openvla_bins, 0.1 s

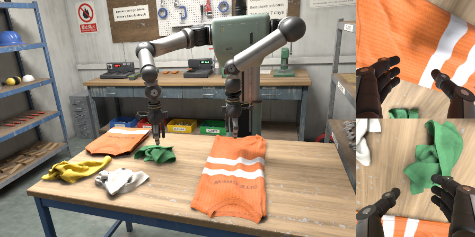R -96 95 1325, 8 94 33, 1 -33 94, 59, tips 0 -39 145, 23 37 147, 0 37 146, -23 37 147. L 268 65 1330, 8 94 33, 0 33 -94, 59, tips 0 39 145, 23 -37 147, 0 -38 147, -23 -38 147. Base. Camera 1449, -8 -94 -33

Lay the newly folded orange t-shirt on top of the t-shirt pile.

145 130 122 128 131 129 122 128 127 128 128 128 128 128 128 128 128 128 128 133 132 119 128 131 130 122 128 128 128 128 128 128 128 127 128 128 127 128 128 128 128
